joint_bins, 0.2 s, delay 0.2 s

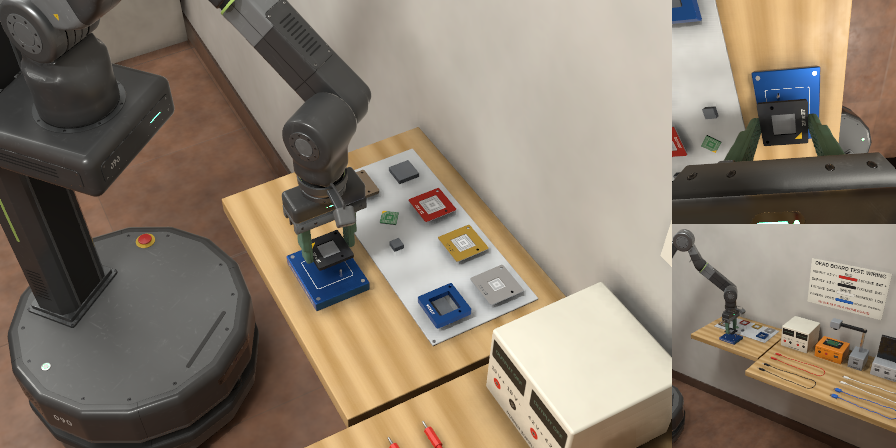R joints 7 53 77 0 50 32, 607 -134 63, 0 0 -100, -64 -77 0, 58. Torso joints 477. Camera 1037 -925 1054, -32 61 -72, 91 41 -5

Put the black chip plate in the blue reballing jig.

128 129 128 128 127 128 123 128
